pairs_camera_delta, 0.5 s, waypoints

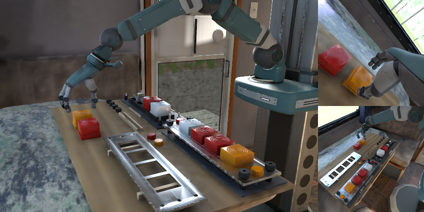R -253 1 945, -3 93 36, -90 13 -41, 64, tips 15 7 124, 23 86 125, 7 86 125. Base. Camera 681, 0 -95 -30

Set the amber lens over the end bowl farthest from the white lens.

position x=+1 y=+24 z=+8 rotation rx=+0.0 ry=+0.0 rz=+0.1 grip=+1 thumb thumb_x=+0 thumb_y=+0 thumb_z=+0 index index_x=+0 index_y=+0 index_z=+0 middle middle_x=+0 middle_y=+0 middle_z=+0 | base forward=+0 left=+0 turn_left=+0.0
